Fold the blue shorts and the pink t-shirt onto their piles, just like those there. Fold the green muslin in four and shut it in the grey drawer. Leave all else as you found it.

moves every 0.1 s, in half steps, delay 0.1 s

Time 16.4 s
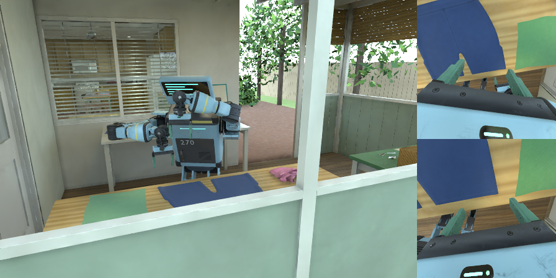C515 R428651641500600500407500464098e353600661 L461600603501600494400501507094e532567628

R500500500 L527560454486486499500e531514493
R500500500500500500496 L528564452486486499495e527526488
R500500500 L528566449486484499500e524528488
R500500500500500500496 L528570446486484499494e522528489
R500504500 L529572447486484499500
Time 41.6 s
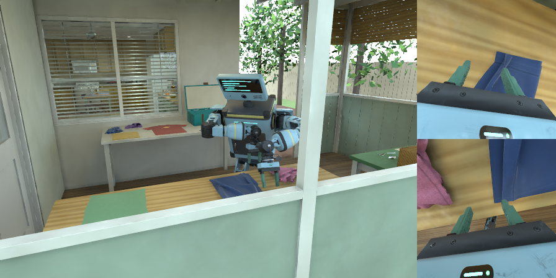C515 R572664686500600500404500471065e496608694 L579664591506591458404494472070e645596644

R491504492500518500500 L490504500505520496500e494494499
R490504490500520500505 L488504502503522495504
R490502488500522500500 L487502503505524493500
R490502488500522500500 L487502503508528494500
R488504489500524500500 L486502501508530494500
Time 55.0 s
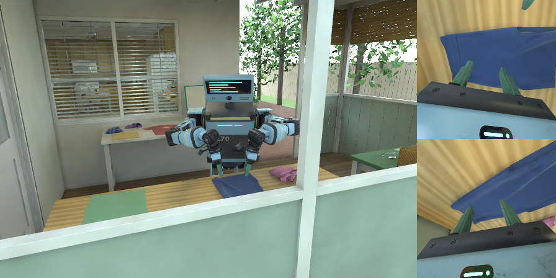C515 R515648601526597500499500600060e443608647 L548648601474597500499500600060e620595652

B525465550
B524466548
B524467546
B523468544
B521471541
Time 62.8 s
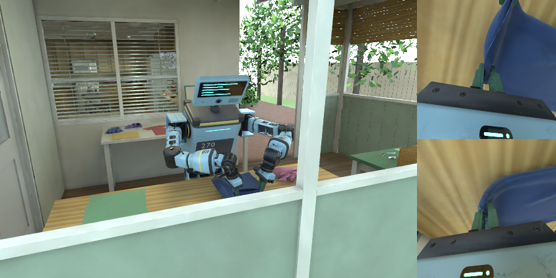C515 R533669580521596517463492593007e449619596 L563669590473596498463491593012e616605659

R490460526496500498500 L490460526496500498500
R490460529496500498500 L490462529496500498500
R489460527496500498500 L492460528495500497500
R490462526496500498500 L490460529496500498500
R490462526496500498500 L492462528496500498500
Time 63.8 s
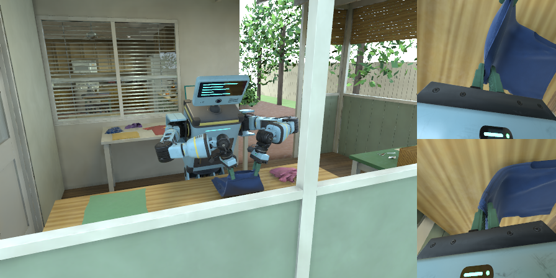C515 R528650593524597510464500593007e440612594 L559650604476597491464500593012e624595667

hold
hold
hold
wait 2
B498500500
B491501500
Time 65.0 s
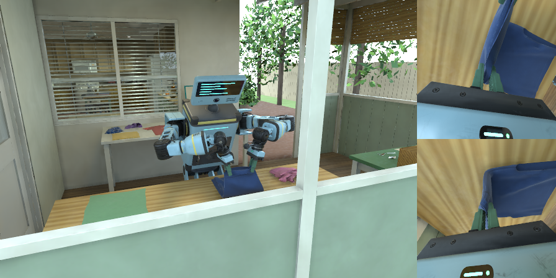C515 R523650608524597510463499593007e434611613 L553650619475597491464500593012e618595685

B438501501
B437501500
B440501500
B444501500
B450502500
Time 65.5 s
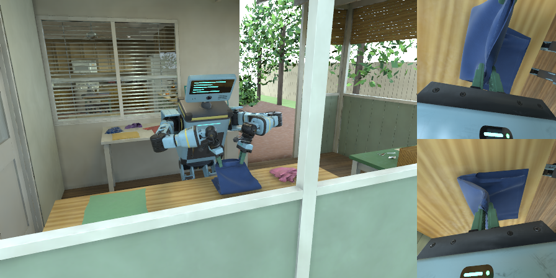C515 R512649640524597510463500593007e422611644 L542650652476597490464500593012e606595717

B459501500
B469501501
B482500500
B493500500
hold
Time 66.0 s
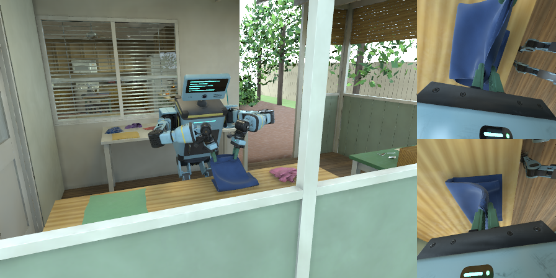C515 R506649657524597510463500593007e417611658 L536649669476596490464500593012e601595731

hold
hold
hold
hold
L500500500
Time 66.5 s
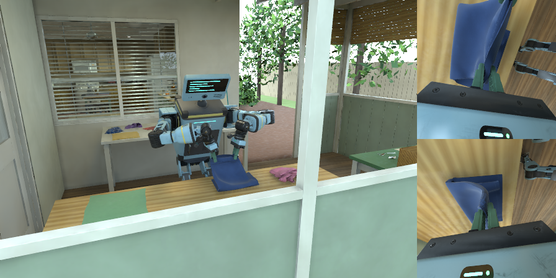C515 R506650657524597510463500593007e418611658 L536650668476597490464500593012e601595731

hold
hold
R498508507496500498500 L498508507496500498500
R496516514492500496500 L496516514492500496500
R494522521489500496500 L494522521490500498500
R492526525488500495500 L492526525489500496500
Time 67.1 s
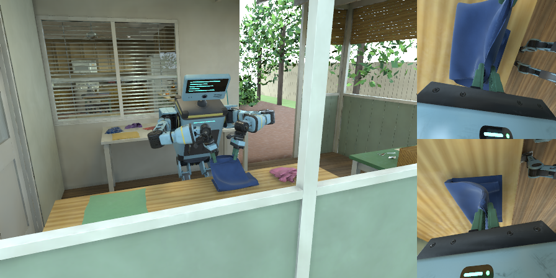C515 R505652659525597506463504593007e415613658 L535652670477596487464504593012e603596733

R492530528488500495500 L492532528488500495500
R490532529485500494500 L490532529486498493500
R490534529485500494500 L492534528485498494500
R490534529486500493500 L492534528485500494500
R493532526486498493500e489554515 L492532525486500493500
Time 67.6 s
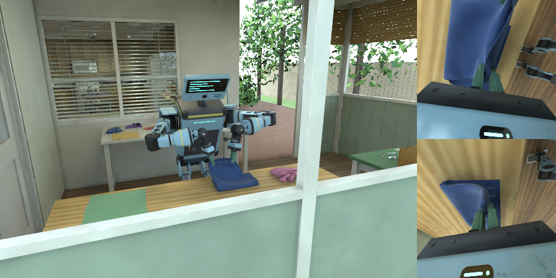C515 R503661666530595493464518592007e410618660 L533661677482595474463518591012e606599736

R495528522488500495500e495580522 L493530524488500495500
R495528519488500495500e496576524 L494528521489500496500
R494528518488500495500e495562522 L494528518489500496500e500512503
R494526515488500495500e496550524 L494528515489500496500
R494528515489500496500e493546524 L494528515489500496500
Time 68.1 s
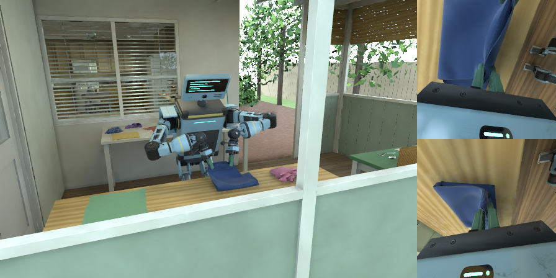C515 R501669672535592482465531588007e408637666 L531669683487592463465531588012e607603737

R496528517489500496500e493542524 L496528517489500496500
R497528515489500496500e492538522 L497528515489500496500
R496528514489502496500e492534522 L497528515491500495500
R496526514489500496500e491530520 L497526513491500495500
R497522513491500495500e491526518 L498524510491500495500
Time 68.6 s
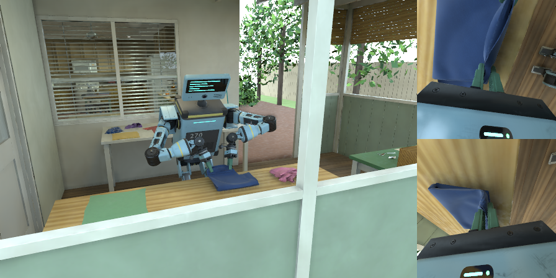C515 R500677676538588473466541585007e406647672 L530677687490588454466541585012e606610737

R498520510492500496500e493524516 L498522510492500496500
R496516508493500498500e494522518 L496516508493500498500
R498512507496500498500e496520517 L498512507496500498500
hold
hold
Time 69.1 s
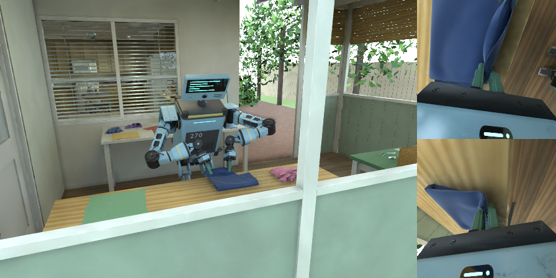C515 R499682678541586468467547582007e405652676 L529682689493585449468547582012e606615737

hold
hold
R500502500503500500504e501506504 L502502499504500502509
R502502499507500502515e504510507 L502502499508500504510
R500502497509500505500e506510508 L502502499511500504500
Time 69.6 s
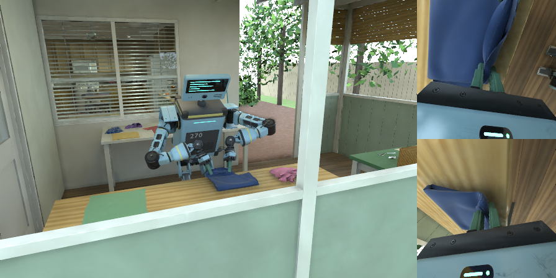C515 R499682678540587470467544583022e405653677 L529682689492587451467544584022e606614737

R502502496512500505511 L500502497512500505511
R502502496515500506500e509510505 L500502497514500504500
R502500496515500506510 L500502497515500506511
R500502497515500506500 L502502499516500507500
R500502497515500506511 L502500499515500506510
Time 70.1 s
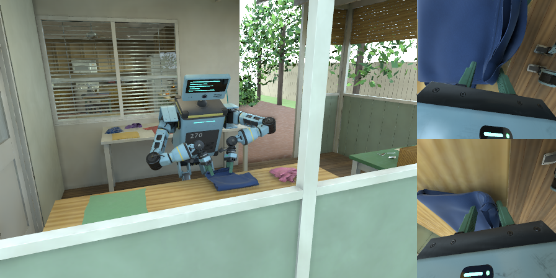C515 R500682677535592482465531588044e407655677 L530683689487592463465530589045e606611737

R500502500515500506500 L502500499512500505500
R501500502512500505500 L498500501512500505500
R499502506511500504500 L497502505512500505500
R495504509511500504504 L493504511511500504504
R493506516509500505500 L493506516511500504500
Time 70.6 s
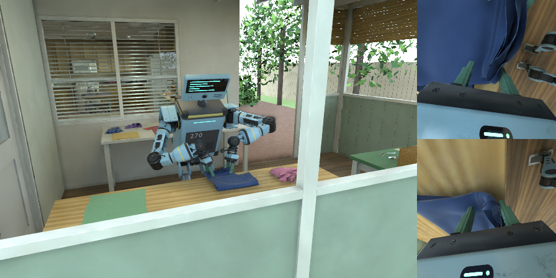C515 R499683678531595494464518591059e409654677 L529683690482595474464518591059e606610736

R491506520508500504500 L494506521508500504500
R492506522508500504500 L494506521507500502500
R492504519505500503500 L492504522507500502500
R492502519504500502500 L491504520
R492502519 L492502519501500502500e500498500
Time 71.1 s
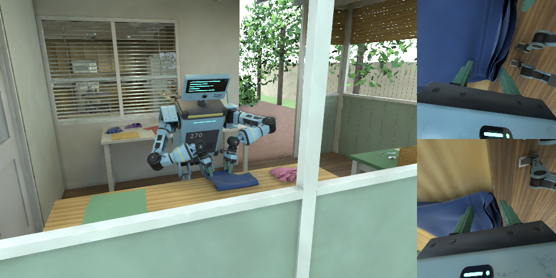C515 R497684684528596499463511592059e409656678 L527684695480596480463511592059e606611737

R491502520 L492502519
R491502520 L492502519
R492502519503500500500 L491502520503500500500
R492502519 L492502519
R492502519 L492502519
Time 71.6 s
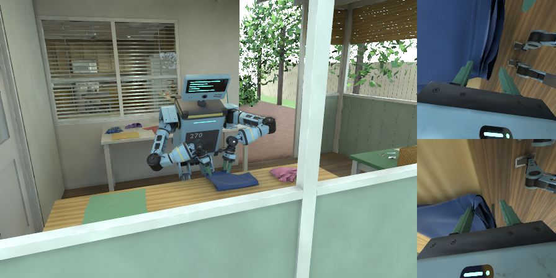C515 R495685689528596501464510593059e408658680 L525685701480596481463510592059e606612737

R492502519 L492502519
R493502516 L494502515
R493502514501500502500 L496502514501500502500
R496502508 L498502510
R498500507 L497498505503500500500
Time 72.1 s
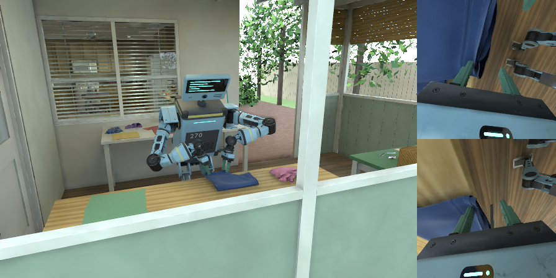C515 R493685693527596501463509593059e407659681 L523685705479596482463509592059e606613738

R498492504503500500500 L497492503503500500500
R498482501504500502500 L500482500504500502500
R500470500505500503500 L501470502505500503500
R502460499507500502500 L500460500505500503500
R502456499507500502500e526502500 L500456500507500502500
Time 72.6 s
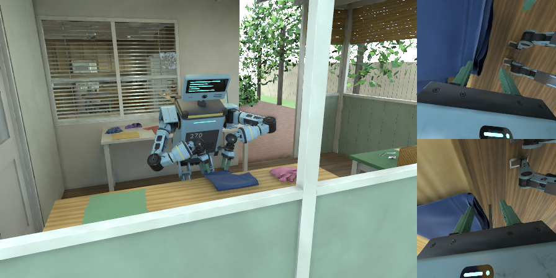C515 R493679694526596505463505593059e409657679 L523679705477596486463505593059e607609738

R500456500507500502500e532514507 L500456500507500502500
R500462500505500503500e532514507 L500462500504500502500
R500472500e526510507 L498472501504500502500
R502484499501500502500e517506504 L500484500
hold
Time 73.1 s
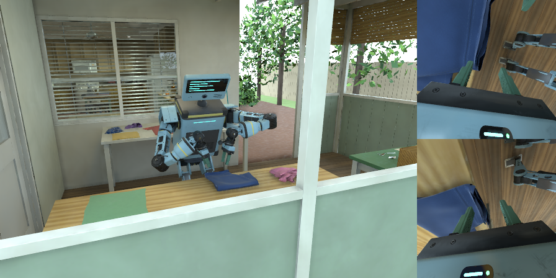C515 R493670694524597509463500593059e416660681 L523670705476596490463500593059e608603738

L500500500
hold
R502500499500500500505 L500500497500500500505
R505498488503500500500e497486487 L510498487503500500500
R511494476504500502506e497472474 L521494475504500502504
R516492463504500502500e504470473 L529492466504500502500
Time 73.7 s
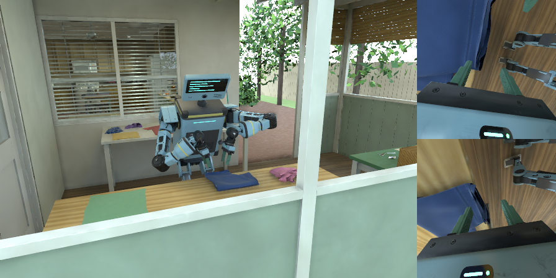C515 R494670692524597511463499593067e416657678 L524670703476597491463499593066e608603739

R520490458506500501503e507468474 L535490461506500501504
R522488451507500502500e505454465 L540488454507500502500
R524488447505500503504e511454466 L542488450507500502503
R527488442507500502500e519466476 L545488448507500502500
R526488443507500502503e522468479 L545488448505500503504
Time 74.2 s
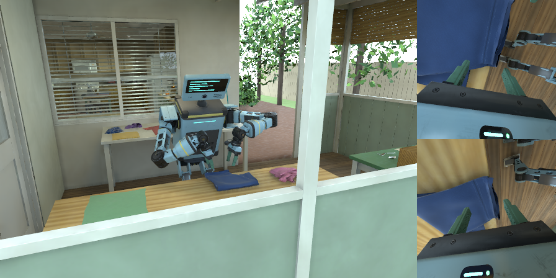C515 R500667679521596516463493593074e420647670 L535667691474596497463493593073e609601741

R526488440507500502500e525466480 L545488445505500503500
R526492443504500502503 L542490447506500501503
R524494444501500502500 L539494450503500500500
R522496448501500502500 L535496451501500502500e488498482
R521500449 L532502453e486498480
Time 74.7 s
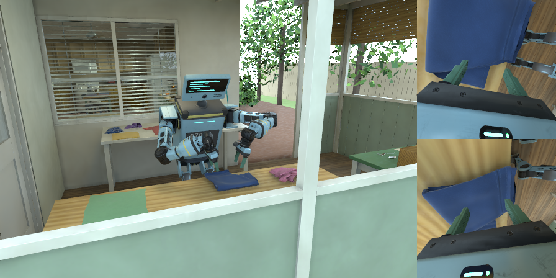C515 R507664663519596521463487592080e427640666 L547664677471596502463488592080e607601738

R519506451 L533506455
R519514451 L531514456
R521520449 L532520453
R521522449 L529524453
R520524452 L529524456
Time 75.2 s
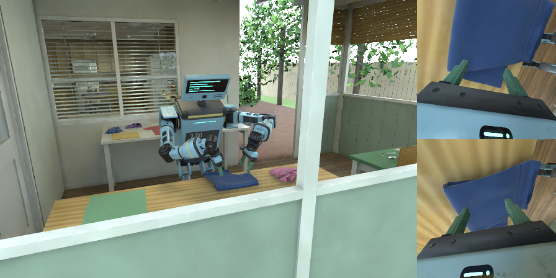C515 R512667649519596521464487592080e434636665 L555667664471596502464487592080e603605732

R519524456 L525524461
R515522462 L522522464
R513518469 L517520470e480506482
R509514477 L513514479
R504506486 L508506488
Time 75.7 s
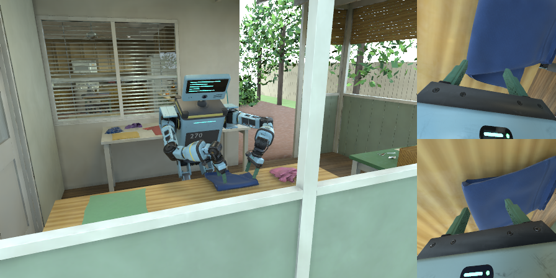C515 R517673639519596521464487592080e441633666 L561673654471596502463487592080e598608727

hold
hold
R500500500
R500502500 L500502500502500499497
R502508499 L497508497502500499497
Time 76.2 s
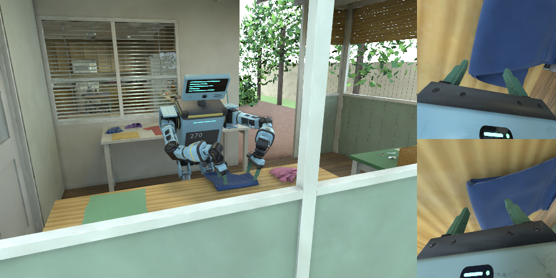C515 R517674638519596521464487592080e442633666 L562674653471596502463488592080e597608726

R502516496500500500497 L494514492
R502522496 L494522489
R502524496503500500500 L491524489
R502524496 L492524491501500502500
R502524496 L495524494501500502497
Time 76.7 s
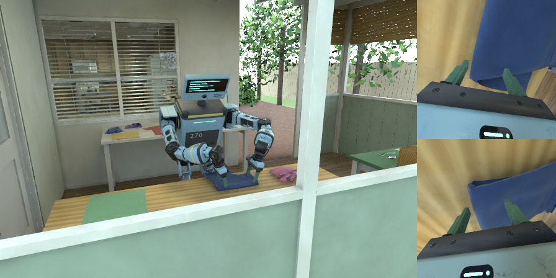C515 R517679636519596522464486592077e443635667 L560679651471596502463487592077e593612723

R502522499 L497522497
R500520500 L502518499
R500518500 L500518500
R500516500 L500518500
R500512500 L500514500
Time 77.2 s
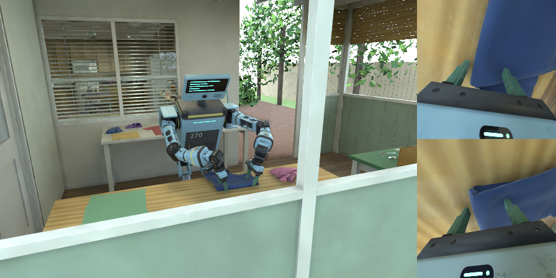C515 R518685636519596522464486592077e444637668 L560685650471596503463486592074e592615723

R500510500 L500510500
R500506500
hold
hold
R500502503500500500492 L500502503500500500495
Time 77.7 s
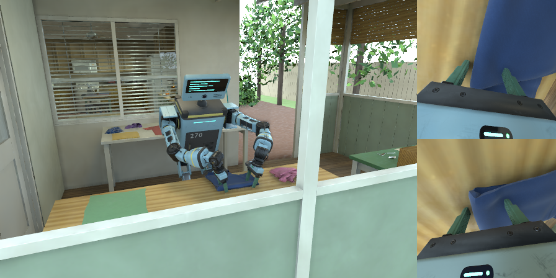C515 R518686636519596522464486592077e444637668 L560686650471596503463486592074e592616723

R497502505500500500486 L498502504500500500488
R497502505503500500500 L498502507503500500500
R498500507504500502493 L496500508504500502494
R496500508504500502500 L495500507504500502500
R496500508504500502493 L498500507503500500493
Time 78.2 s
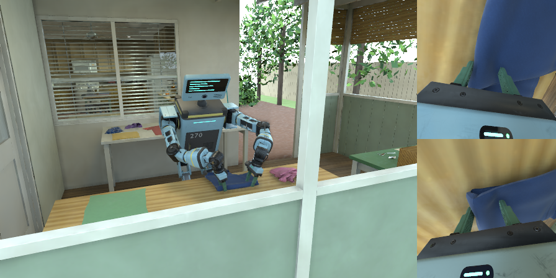C515 R517686638519595524464484592056e443638669 L559686652470595505463484592057e592616723

R498502507504500502500 L498500507504500502500
R498500507504500502494 L498500507504500502493
R498500507504500502500 L496502508504500502500
R498500507504500502493 L498502507507500502493
R498500507507500502500 L498500507507500502500
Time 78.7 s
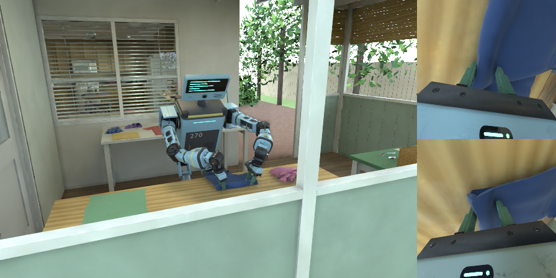C515 R516686640517595527464480591038e444638669 L559686654469595509464479591037e592616723

R497502505508500504493 L498500507507500502493
R498502507508498504500 L498502507508500504500
R496500508508498504492 L498502507508500504493e491498492
R496500508 L498500507
R497502505501502502490 L498500507503500500490
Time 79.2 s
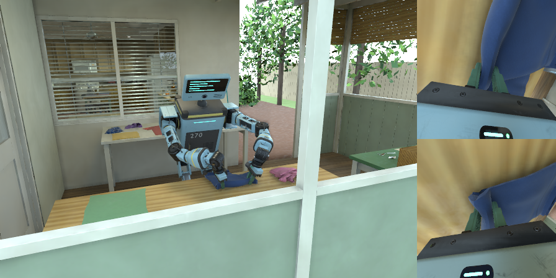C515 R516686642514593534464473589024e446637669 L558686656466593515464473589024e590616722

R497502505501502502490 L498500507500500500490
R497502505500500500491e491500495 L498500504500500500491
R498502504500500500491 L500500503500500500491
R498502501500500500493 L500502503500500500492
R498502501500500500493 L501502502500500500492
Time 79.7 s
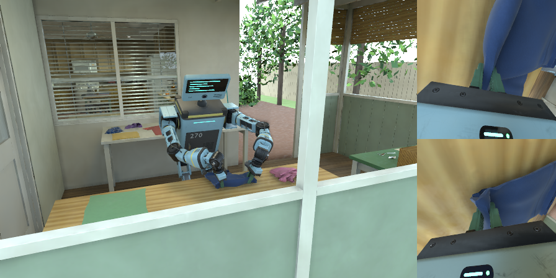C515 R515685643515593534465472589013e445637668 L557685657466593515464472589015e591616722

R498504501500500500493 L501504502500500500493
hold
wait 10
R498494501497500500500 L501494502499500498500
R498484504494500499500 L500484503497500497500
R497476505494500499500 L499474506495500497500
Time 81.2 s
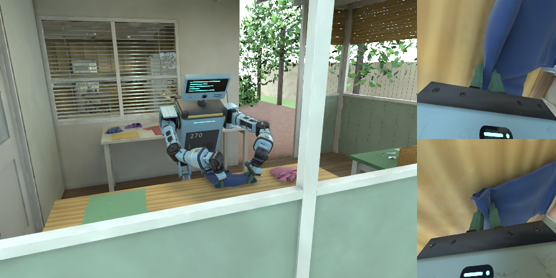C515 R515684643515593533465474590012e443637668 L557684657466593514464473590014e593615723

R497470505495500497500 L498468507492500496500
R497464505492500496500 L499464506492500496500
R495462507493500498500 L498460507493500498500
R496460508495500497500 L496458508493500498500e519470513
R496460508495500497500 L496460508493500498500e517470514
